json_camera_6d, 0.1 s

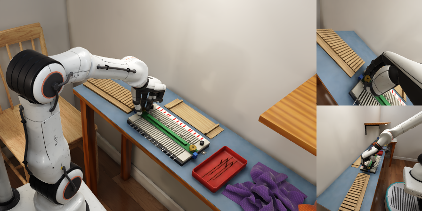R -62 11 1402, -8 78 62, 46 -53 71, 21, tips 21 44 177, 34 87 178, 9 85 178, -14 61 80, -31 59 72. Base. Camera 936, 8 -78 -62
{"arm": {"position": [-0.062, 0.011, 1.402], "rotation": [-0.884, -0.346, 0.316, 0.461, -0.526, 0.714], "gripper": 0.021, "thumb": [0.021, 0.044, 0.177], "index": [0.034, 0.087, 0.178], "middle": [0.009, 0.085, 0.178], "ring": [-0.014, 0.061, 0.080], "little": [-0.031, 0.059, 0.072]}, "base": [0.000, 0.000, 0.000]}

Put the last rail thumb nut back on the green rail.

{"arm": {"position": [-0.061, 0.004, 1.397], "rotation": [-0.884, -0.345, 0.315, 0.460, -0.527, 0.715], "gripper": 0.026, "thumb": [0.021, 0.041, 0.177], "index": [0.034, 0.090, 0.178], "middle": [0.009, 0.088, 0.178], "ring": [-0.014, 0.061, 0.080], "little": [-0.031, 0.059, 0.072]}, "base": [0.000, 0.000, 0.000]}
